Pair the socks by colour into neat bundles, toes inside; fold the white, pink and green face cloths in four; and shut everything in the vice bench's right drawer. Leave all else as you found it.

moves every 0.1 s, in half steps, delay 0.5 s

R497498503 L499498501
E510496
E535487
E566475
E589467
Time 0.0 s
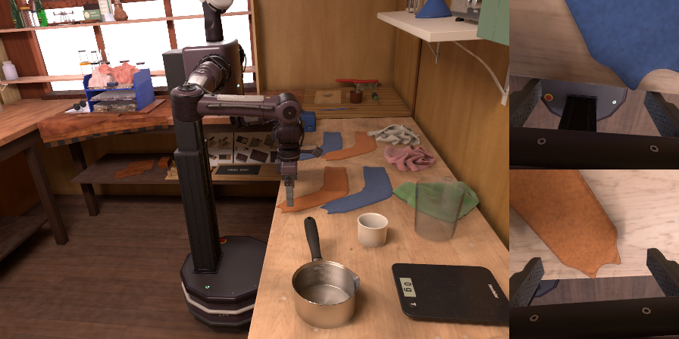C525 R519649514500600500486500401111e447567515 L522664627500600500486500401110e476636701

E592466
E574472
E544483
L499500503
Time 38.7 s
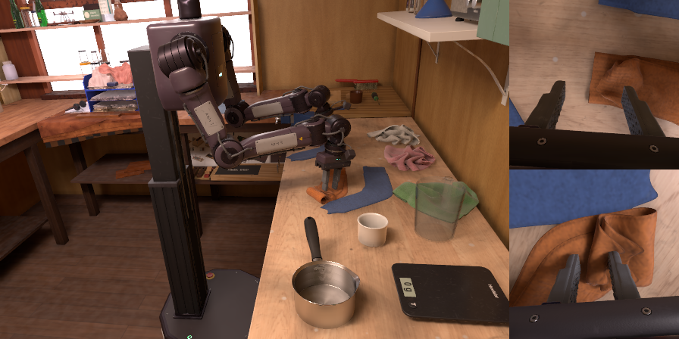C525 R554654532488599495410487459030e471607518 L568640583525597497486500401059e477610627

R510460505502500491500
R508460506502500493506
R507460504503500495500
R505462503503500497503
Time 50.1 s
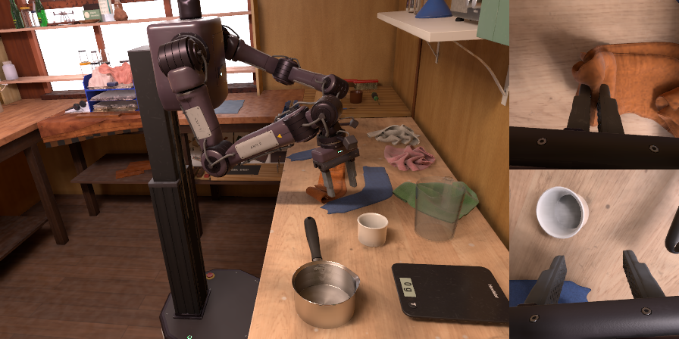C525 R549622468518598493410514460060e465608508 L561645560511599498471501404007e529569630

L475480470500522494500e510468478
L474482468500522494500e509466474
L474484468501522496500e508466471
L474488468501522496500e506468469
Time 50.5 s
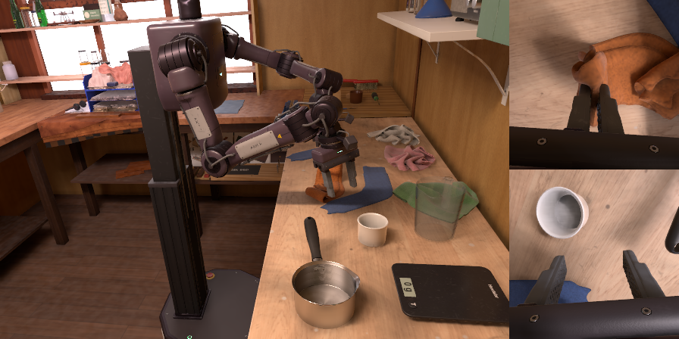C525 R549622468518598493410514460060e465609508 L557640555513599497459502409007e531565628

L474494468501522496500e502478470
L474498468501522496500e498492471
L472504468501524496500e496500470
L472508468503524495500
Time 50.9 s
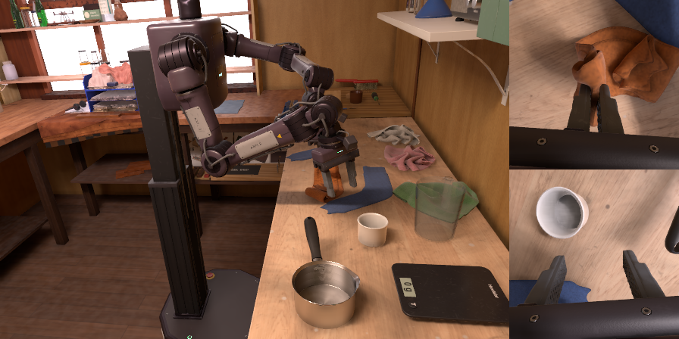C525 R549622468518598493410514460060e465608508 L551636546517598495443505418007e534555622

L475510470503522495500
L475514470501522496500
L475516472500520494500
L475516472500520494500
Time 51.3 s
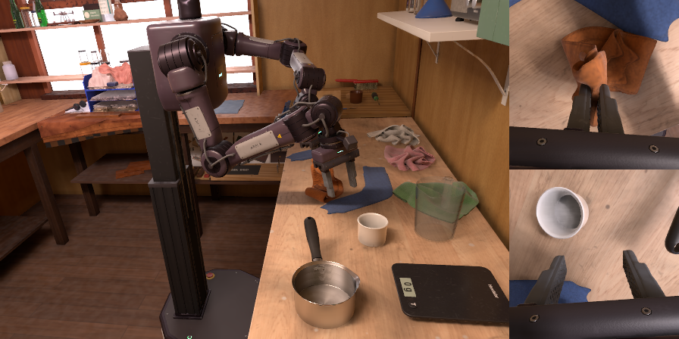C525 R549622468518598493410514460060e465608508 L546636539519598493430508429007e533552615

L478520473502518491500
L478524473500516492500
L479526477500516492500
L482530480500514492500
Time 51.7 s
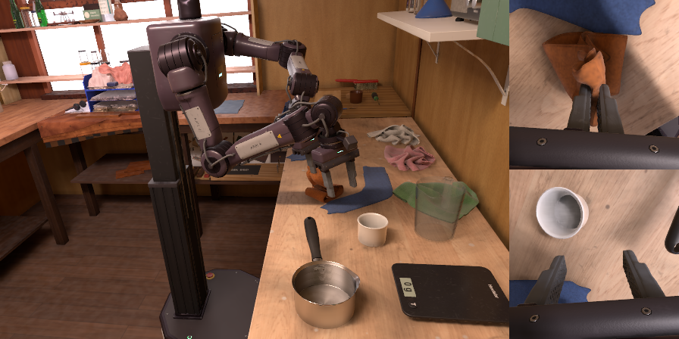C525 R549622468518598493410514460060e465608508 L541638532521597491420512441007e532553610

L485534484500512494500
L488534487500510494500
L490528493501506496500
L493518496
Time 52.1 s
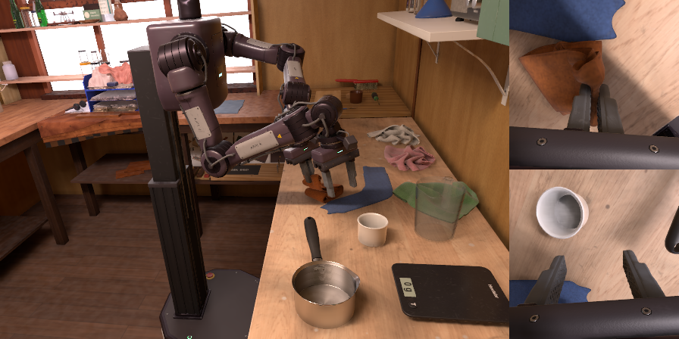C525 R549622468518598493410514460060e465608508 L536644525526596488413518453007e529556603

L498508499
L499502502
Le501494496
hold
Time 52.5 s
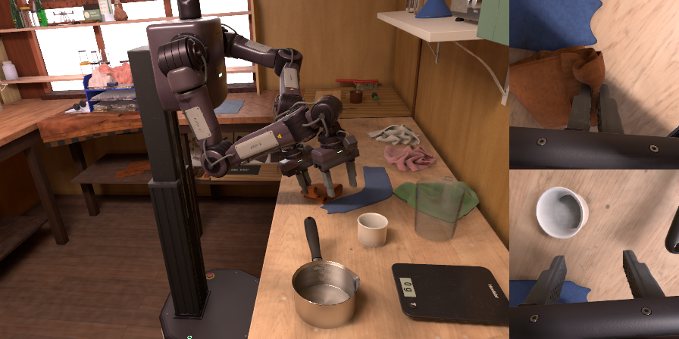C525 R549622468518598493410514460060e465608508 L533652522529595487411522460007e527559599

hold
hold
hold
hold
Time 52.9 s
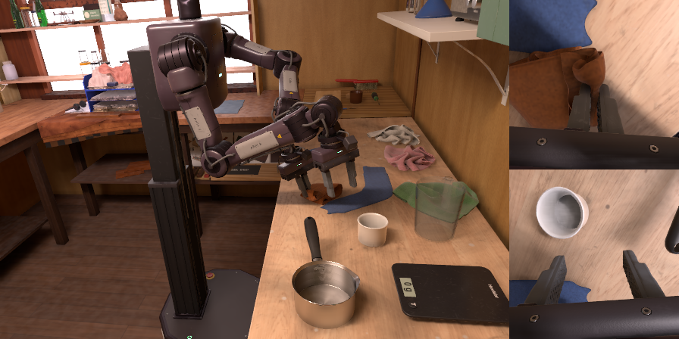C525 R549622468518598493410514460060e465608508 L533653521529595487411522460007e526560598

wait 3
L494500502500502500507
L490502501499502502500
L487502498499500504515
L482504495500500506500
L477506492499500511513
L474508491499500513500
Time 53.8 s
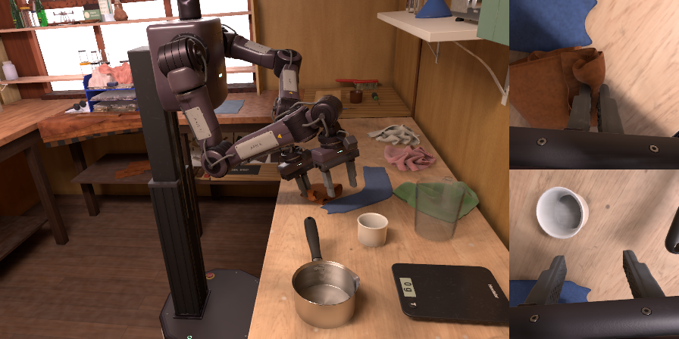C525 R549622468518598493410514460060e466609508 L533653521529595487411522460007e526559598

L473508491500498515500
L473506491500498515500
L473504491500500515500
L471502492499500513500
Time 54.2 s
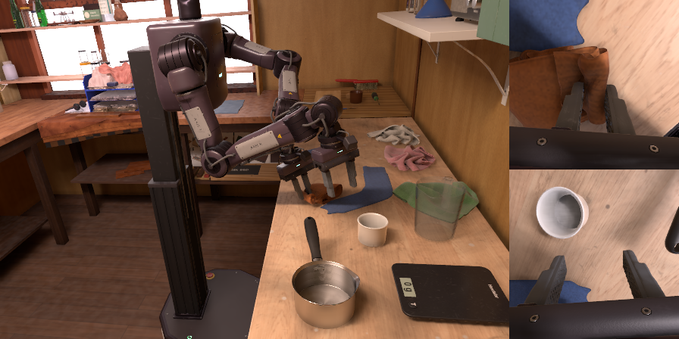C525 R549622468518598493410514460060e466609508 L530654520525596487410518460028e525560597

L473502491500500508500
L473500491500500506500
L473500491500500506500
L479500493
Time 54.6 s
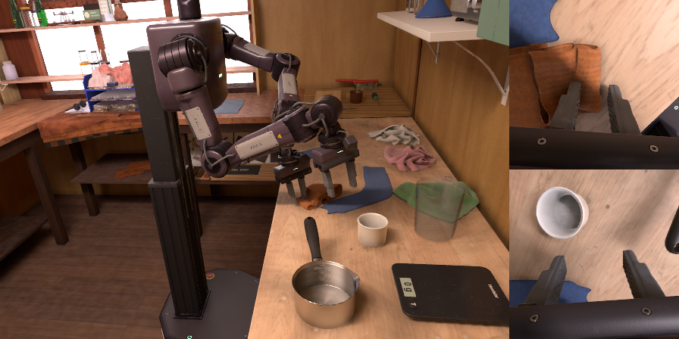C525 R549622468518598493410514460060e466609508 L525656518516598487409509459028e524562596

L484498496501500502500
L492498500501500502500
hold
hold
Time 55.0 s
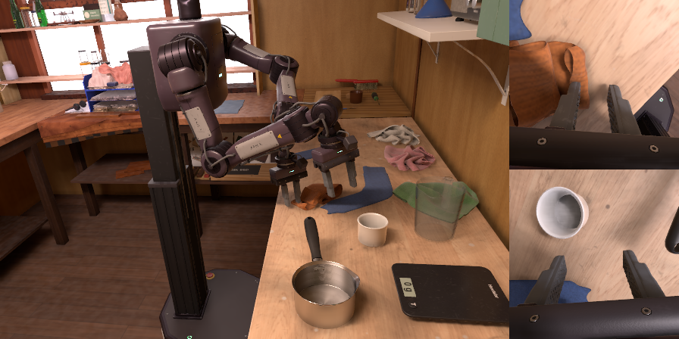C525 R549622468518598493410514460060e466609508 L519657515509599487409503460028e522564594

hold
hold
L492484500500500500505
L489466497500498500510
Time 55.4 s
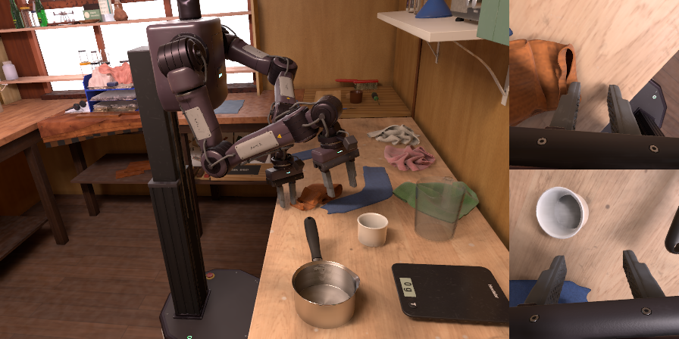C525 R549622468518598493410514460060e466609508 L516657514506599487409500460028e521565592

L495446504e511474503
L506434513498496501513e521466515
L518434526498492499500
L527440536498490499509e529466535
L535448542498488499500e532448539
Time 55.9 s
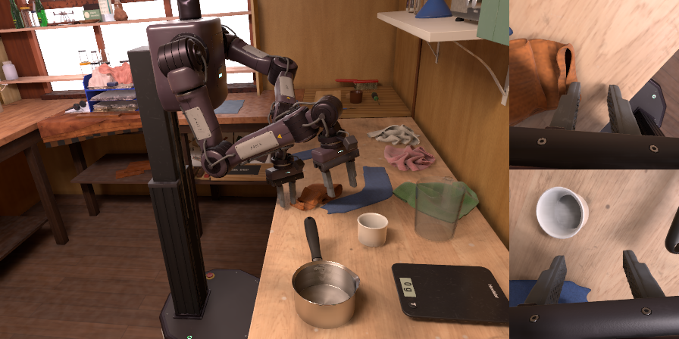C525 R549622468518598493410514460060e466609508 L515655514506599487409500460028e522564592

L540454547498488499500e531440543
L543466550498486499500e525460551
L548478553498482499505e520480555
L551488554498480499500
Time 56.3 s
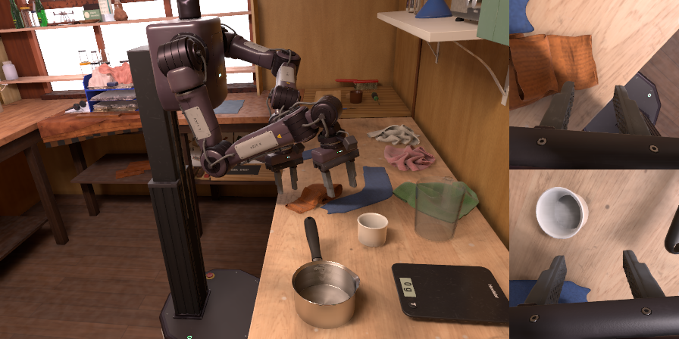C525 R549622468518598493410514460060e465608508 L517643516507599487410500456041e525558596

L555492555495480497500
L557494553495478497500
L557494553497476497504
L556494551497476497500
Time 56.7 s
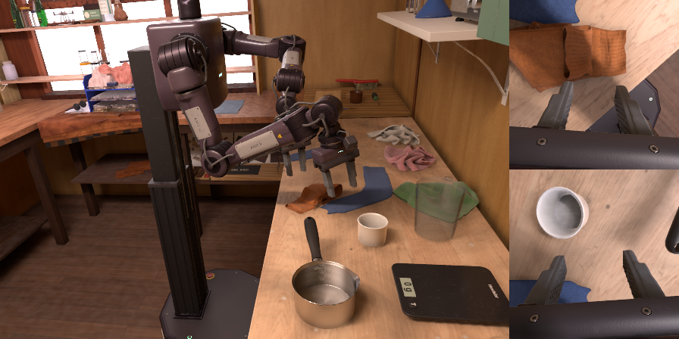C525 R549622468518598493410514460060e465608508 L526633526509598485415500448044e532548606

L558496550497476497500
L559496548497476497500
L561496547499476496500e500494535
L563498545499476496500e499492527
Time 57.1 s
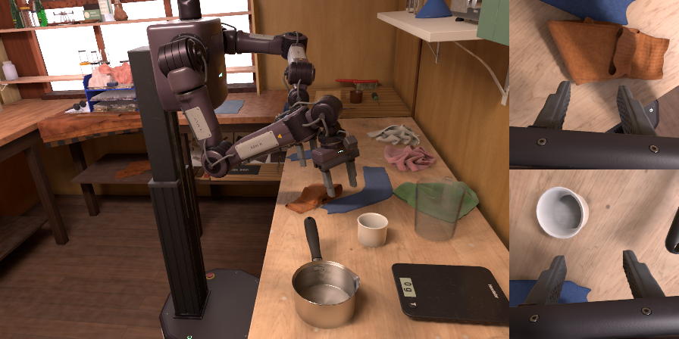C525 R549622468518598493410514460060e466609508 L540631539514598484426500433053e535546622

L564498542499476496503e499494519
L565500538499476498500
L566504535500476500500
L567514531500476500500
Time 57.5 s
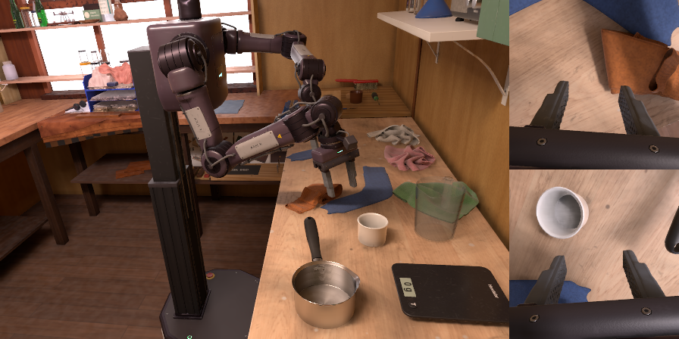C525 R549622468518598493410514460060e465608508 L554630549519597485440499420053e535546632

L564522528500476500500
L562530526500478500500
L560534522499480498500
L559538518499480498500
